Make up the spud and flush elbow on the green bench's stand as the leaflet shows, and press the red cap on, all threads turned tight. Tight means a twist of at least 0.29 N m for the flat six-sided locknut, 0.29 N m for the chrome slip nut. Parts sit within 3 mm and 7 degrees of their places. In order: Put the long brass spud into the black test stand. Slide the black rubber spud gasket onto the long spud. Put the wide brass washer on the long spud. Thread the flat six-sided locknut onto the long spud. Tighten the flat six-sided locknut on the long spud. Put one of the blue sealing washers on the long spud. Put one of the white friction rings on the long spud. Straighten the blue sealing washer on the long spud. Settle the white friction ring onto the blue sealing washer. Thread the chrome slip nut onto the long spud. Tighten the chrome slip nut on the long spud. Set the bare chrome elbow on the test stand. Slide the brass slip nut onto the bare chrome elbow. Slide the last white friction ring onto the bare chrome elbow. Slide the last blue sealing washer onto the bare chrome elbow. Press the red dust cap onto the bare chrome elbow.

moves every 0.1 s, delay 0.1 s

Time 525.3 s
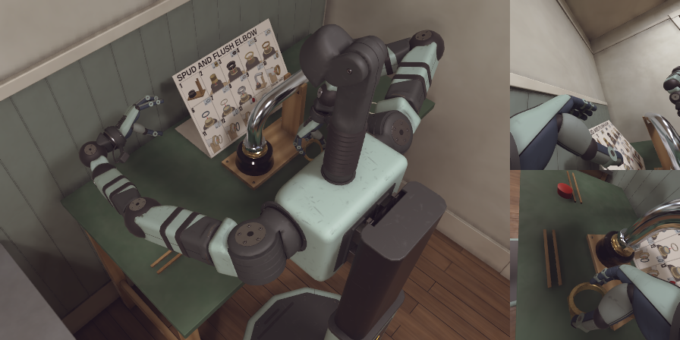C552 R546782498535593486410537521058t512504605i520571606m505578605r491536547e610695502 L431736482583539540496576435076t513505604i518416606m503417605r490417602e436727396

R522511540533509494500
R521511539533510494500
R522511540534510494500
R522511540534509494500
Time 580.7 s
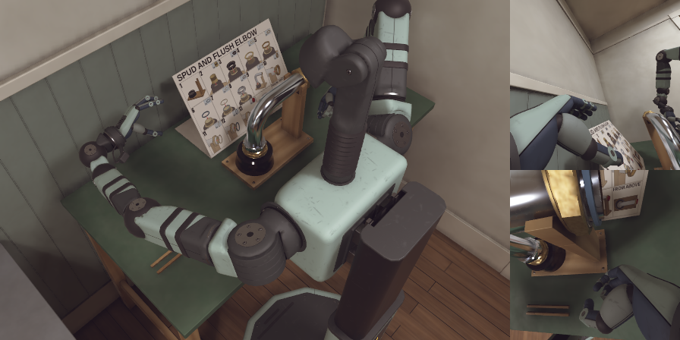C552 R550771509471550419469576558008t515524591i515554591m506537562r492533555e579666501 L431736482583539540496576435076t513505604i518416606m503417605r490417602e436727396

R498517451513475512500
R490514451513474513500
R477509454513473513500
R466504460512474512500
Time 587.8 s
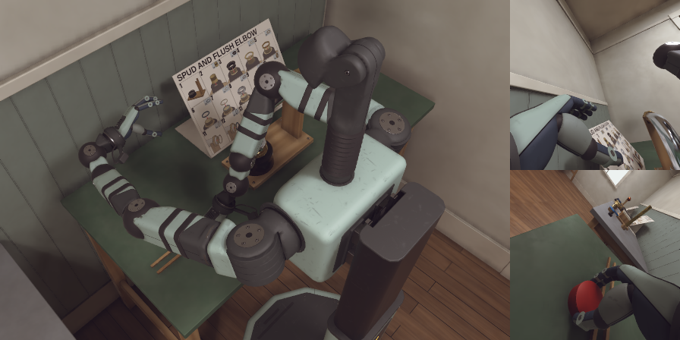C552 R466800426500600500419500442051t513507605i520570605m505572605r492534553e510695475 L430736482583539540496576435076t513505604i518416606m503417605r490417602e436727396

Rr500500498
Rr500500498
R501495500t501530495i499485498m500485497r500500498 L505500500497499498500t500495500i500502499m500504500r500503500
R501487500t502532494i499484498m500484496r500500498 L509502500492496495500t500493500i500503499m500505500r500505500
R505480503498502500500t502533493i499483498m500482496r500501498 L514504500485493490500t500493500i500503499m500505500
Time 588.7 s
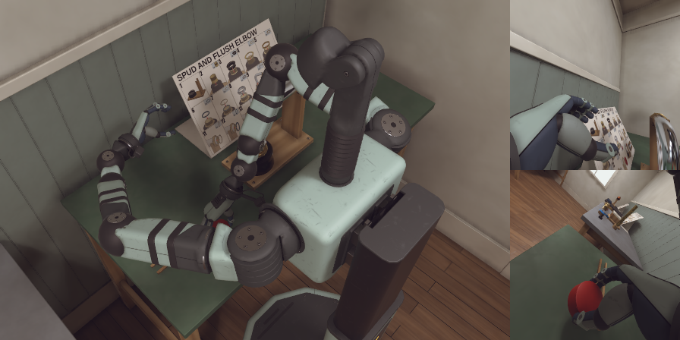C552 R474789431503599487413496450050t513507605i521569605m505571605r492535548e516688483 L438740483585532542525545415056t513494604i517425605m503425605r490424602e428718381

R547487532476516492500 L524512503472487482500t500495500i500506500m500505500r500505500e495484484
R546487530477516492500 L522511501473487482500t500495500i500506500m500505500r500505500
R546487530477516492500 L522511500473487481500i500506500m500505500r500505500
R545488531479515492500 L522510500474487481500t500496500i500505500m500505500r500505500
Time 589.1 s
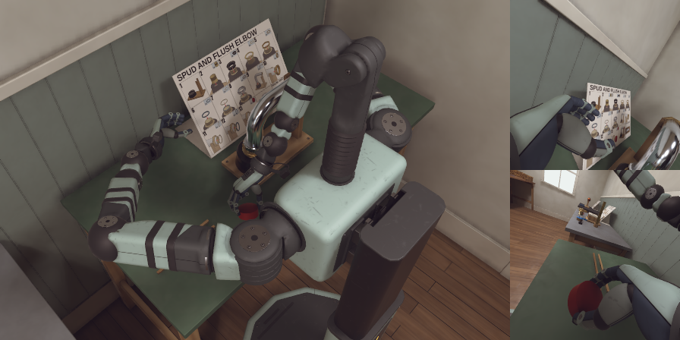C552 R494783443507588452404494474050t513507605i521569605m505571605r491535548e541690503 L448746484585525547549497413043t513487604i517432605m504431605r490431602e426711373

R543490534482513492500 L522510501474487482500t500497500i500505500m500505500r500505500
R541491537484512492500e565499509 L522511502473487482500t500497500i500505500m500505500r500505500
R539492539487512493500e560497502 L522511502473487481500t500497500i500504500m500505500r500505500
R537493541489511492500e551494496 L522510501473487481500t500497500i500504500m500505500r500505500
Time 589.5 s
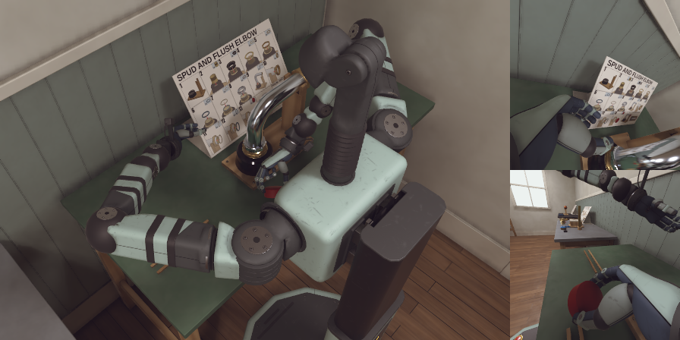C552 R513779458504571430400501495050t513507605i521569605m505571605r491535548e570690511 L457750485581522554557450435034t513484604i517438605m504437605r490437602e426705375

R537494542490510492500 L522511500473487481500t500497500i500504500m500505500r500505500
R536494542491510492500 L522511500473487481500t500496500i500504500m500505500r500505500
R535494541491509492500 L521510501473487481500t500496500i500504500m500505500r500505500
R536494542491509492500 L521510501473487481500t500496500i500504500m500505500r500505500
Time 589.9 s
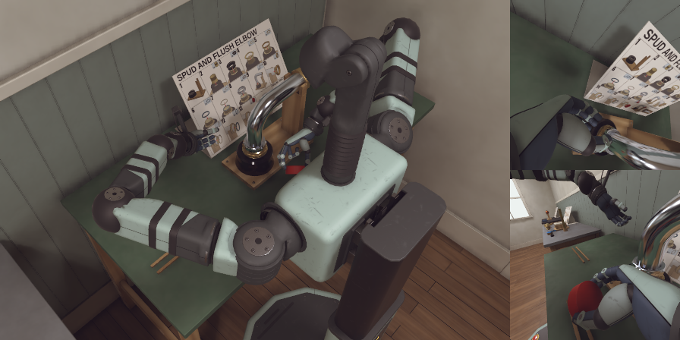C552 R531775478498557418402514512050t513507605i521569605m505571605r491535548e595687507 L468756486575523562544413479023t513479604i517444605m504444605r490444602e429700387

R536494543491510491500 L521510501473487481500t500496500i500504500m500505500r500505500
R536494542491510491500 L521510501473487481500t500496500i500504500m500505500r500505500
R536493541491510492500 L522510501473487481500t500496500i500504500m500505500r500505500
R534492541490510492500 L521510500473487481500t500496500i500504500m500505500r500505500
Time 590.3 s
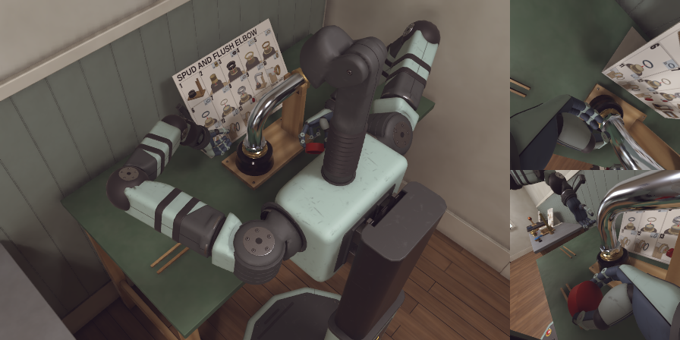C552 R546772497491546411407528524050t513507605i521569605m505571605r491535548e605687503 L477761487570528566516404523013t513475604i517449605m504450605r490450602e435700399

R532491543489511492500 L521509500474487482500t500496500i500504500m500505500r500505500
R525488546488514492500 L518508500478489484500t500496500i500505500m500505500r500505500
R515483547486516492500i498483497r500501499 L513505500484493489500t500496500i500505500m500505500r500505500
R506479547485518492500 L507503499491496493500t500496500i500505500
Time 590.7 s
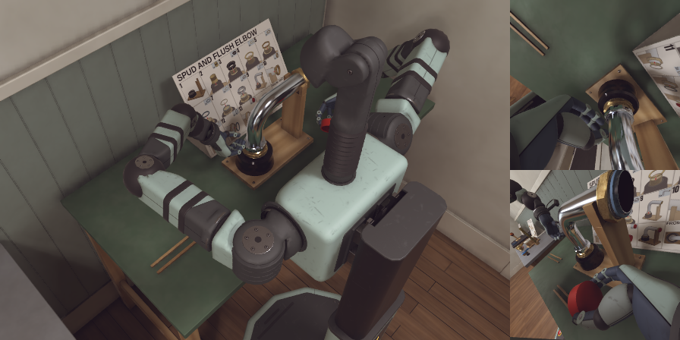C552 R557767517476530407418544535050t513507605i520569605m505571605r491536547e611693501 L485765488566534567488417554003t513470604i517454605m504456606r490456603e440703408

R499477546484520492500 L502501499497498497500t500495500i500505500
R494475545484521493500t503533492 Lt500495500
R493475544484521493500 Lt500495500
R494476543485520493500 Lt500493498i500505498m500502499
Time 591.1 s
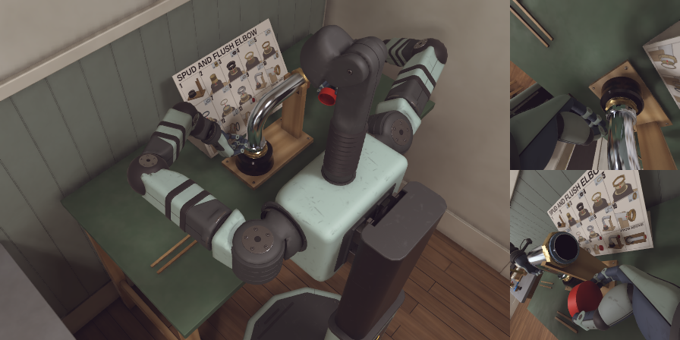C552 R555756539450511414436563545050t513507604i520569605m505571605r491536547e610700503 L485765488566534567485419556000t513466605i518457606m504458606r490458602e441704408

R493476541486519494500 Lt501485494i499510496m500504498
R493479533488517495500 Lt501492497i499506498m500502499
R495484522491512497500 Lt501497499i500503499m500501500
R497489512495507498500
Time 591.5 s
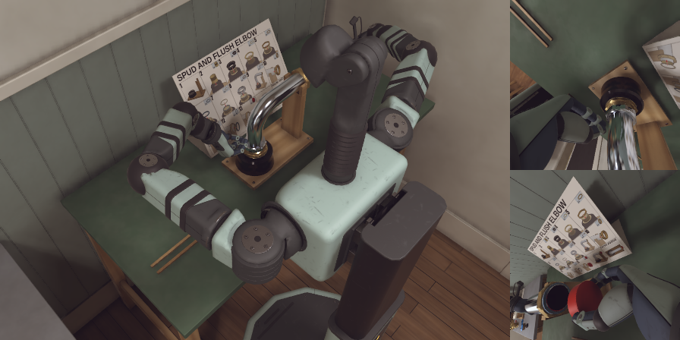C552 R552748554433501426452575546050t513507604i520569605m505571605r491536547e607703505 L485765489566534567485419556000t512464604i517457606m503459605r490458602e441704408

Lt501498499i500502499
R499497499500501500500 Lt500498499m500500499
R500498497
Lt501496499
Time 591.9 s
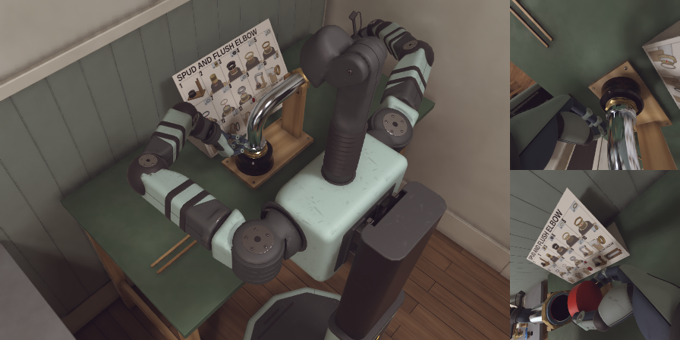C552 R551747556430500429454577545050t513507604i520569605m505571605r491536547e605703506 L485765488566534567485419556000t512467605i518459605m503459605r490458602e441704408

Lt501495498m500501500
Lm500501500
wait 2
Lt501496499
hold
R499498496 L499500498i501500500
R499497495 L498500498
hold
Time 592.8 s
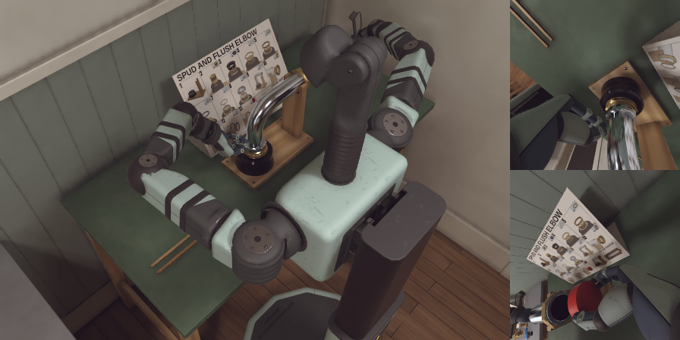C552 R551747556430500429454577545050t513507604i520569605m505571605r491536547e605703505 L485765488566534567485419556000t512467604i518460605m503459605r490458602e441704408

hold
hold
L501500500t500497499
L505502504
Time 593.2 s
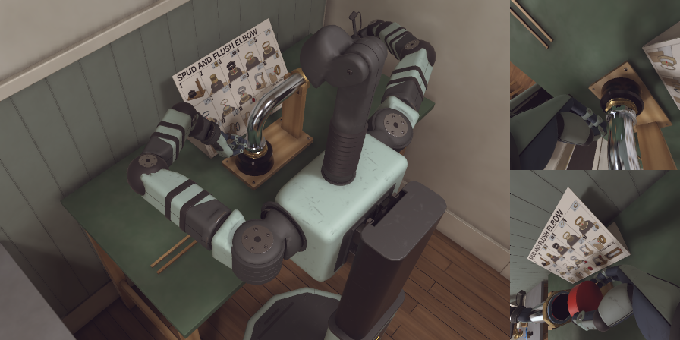C552 R551746556430500429454577545050t513507604i520569605m505571605r491536547e606703505 L485765488566534567485419556000t512466604i518460605m503459605r490458602e441704408

Rt501533493 L509504507
L510503508
L508502507
L507500505
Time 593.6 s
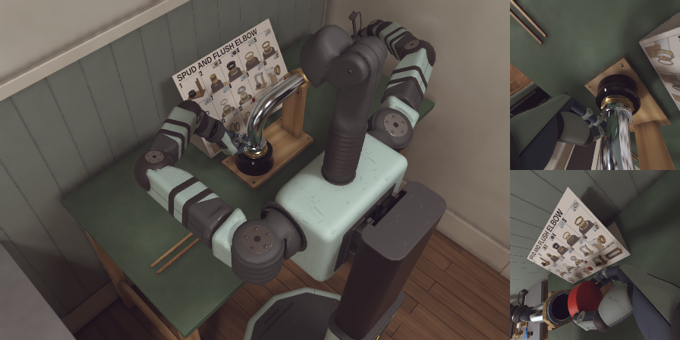C552 R551746556430500429454577545050t513507604i520569605m505571605r491536547e606703505 L488767492566534567485419556000t512467604i518460605m503459605r490458602e443705411

L505499504
L505499504
L507499504500500500500t502487494i499506497m500503498
Lt504477488i498512494m501506496
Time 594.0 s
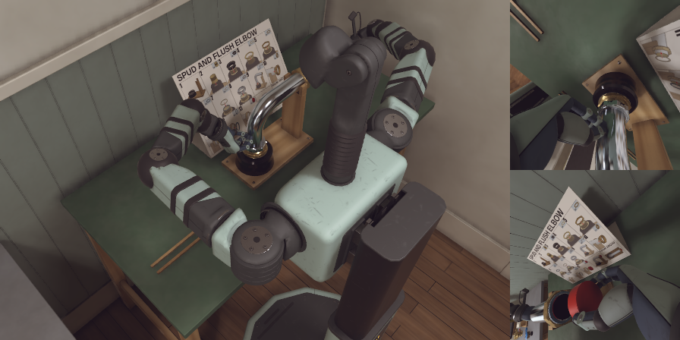C552 R551746555430500429454577545050t513507604i520569605m505571605r491536547e605703505 L489767494566534567485419556000t511465604i518459605m503459605r490458602e445705414

L506500503t505473484i498514492m501508495
Lt505474486i498513493
L505499502
R500499498 Lm501507497
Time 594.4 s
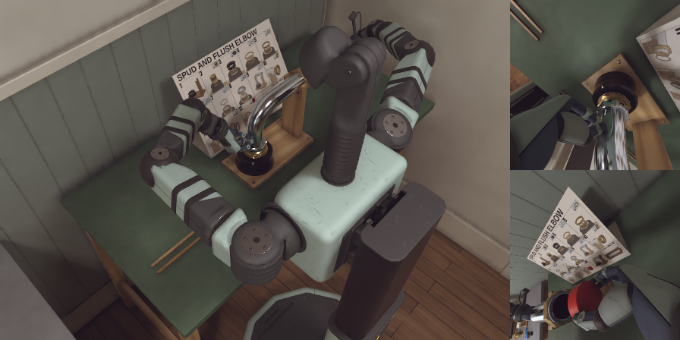C552 R551746555430500429454577545050t513507604i520569605m505571605r491536547e605703505 L489767494566535567485419557000t510460602i517462604m503460603r490458602e446705414

R496499494 Li499513493
R491499489 Lt506477487i498513493
R487498485
R485498483
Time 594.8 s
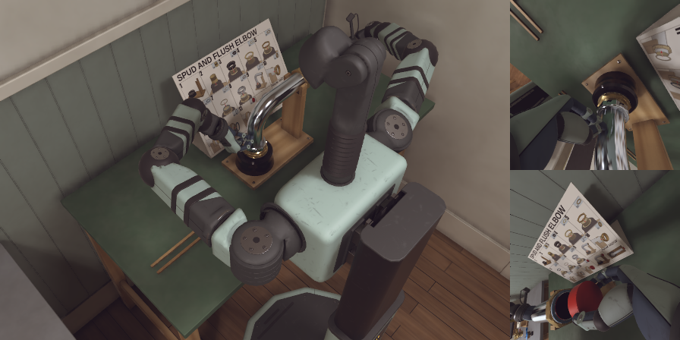C552 R547746552430500429454577545050t513507604i520569605m505571605r491536547e608701504 L489767494566535567485419557000t511459602i518462604m503459603r490458602e446705414

R486499484 Lt505479488i499513494m501507498
R488499486500501501500 Lt503486492i499508496m500504499
R491499489 Lt502494497i500503499m500502501
R494499492500500500500 Lt502502500i503498501m500499502
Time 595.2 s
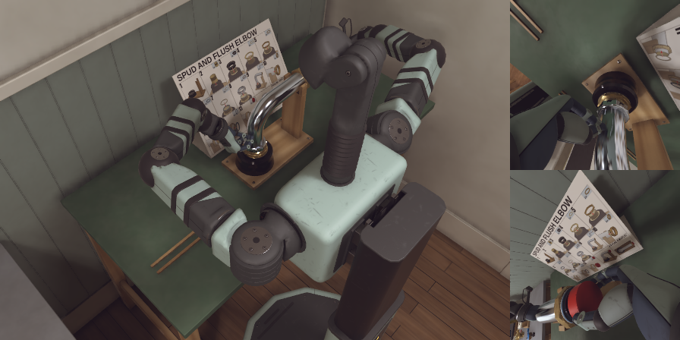C552 R541746546429499430454576546050t513507604i520569605m505571605r491536547e611700502 L489767494566535567485419557000t509461602i515462604m502459604r490458602e446705414

R496500493 Lt502502500i504497502m500499502
R496499493 Li503497501
R496499493 Lm499498502
R496499494 Lt500501500
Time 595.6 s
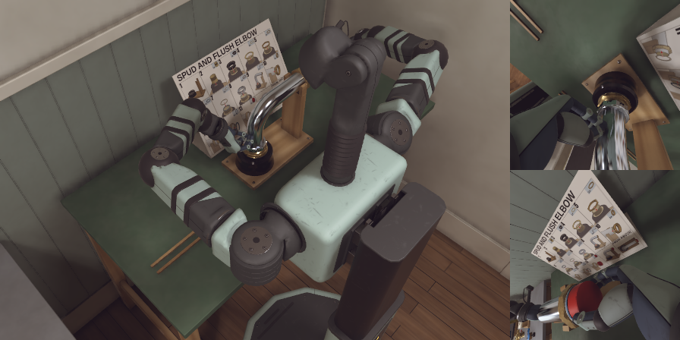C552 R539746543429499429454576545050t513507604i520569605m505571605r491536547e612700501 L489767494566535567485419557000t511463602i519461604m503460604r490458602e446705414

R498499495 Li501497501
R500499497
Lm499497503
Rt503534493 Lt500501500
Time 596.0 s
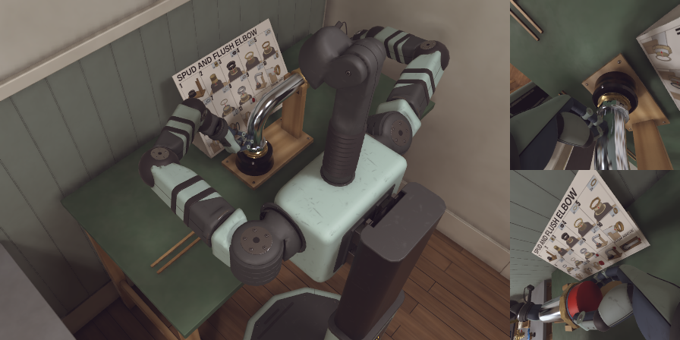C552 R538746543429499429454576545050t513507604i520569605m505571605r491536547e613700501 L489767494566535567485419557000t511463602i520460605m502460604r490458602e446705414

hold
hold
hold
R502500500
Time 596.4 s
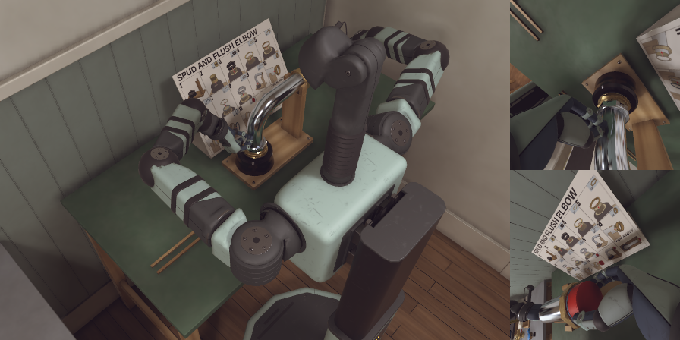C552 R538746543429499429454576545050t513507604i520569605m505570605r491536547e613700501 L489767494566535567485419557000t511463602i520460605m502460604r490458602e446705414

Lt500501500
hold
hold
R500500497
R498500495
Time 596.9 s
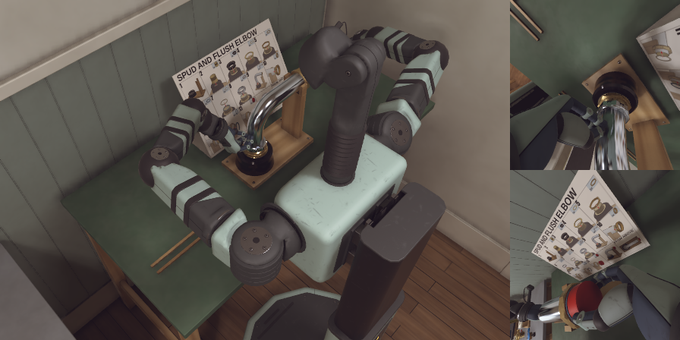C552 R538746543429499429454576545050t513506604i520569605m505570605r491536547e613700501 L489767494566535567485419557000t511464602i520460605m502460604r490458602e446705414

R497499494
R497499494 Li500499500
R496499494
R496499494
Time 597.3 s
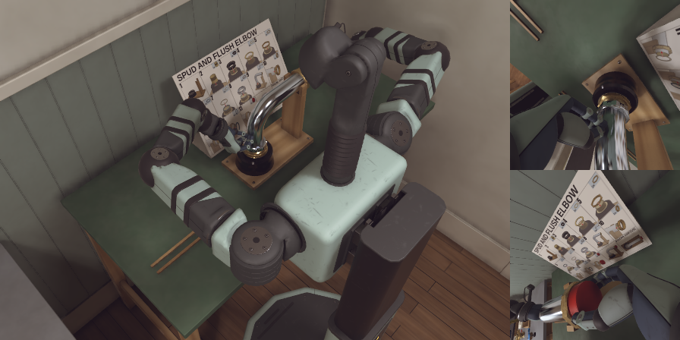C552 R537746541429499429454576545050t514506604i520568605m505570605r491536547e613700501 L489767494566535567485419557000t511464602i520460605m502460604r490458602e446705414

R496499493
R495499492
R495499492
Rt500534493m500485497
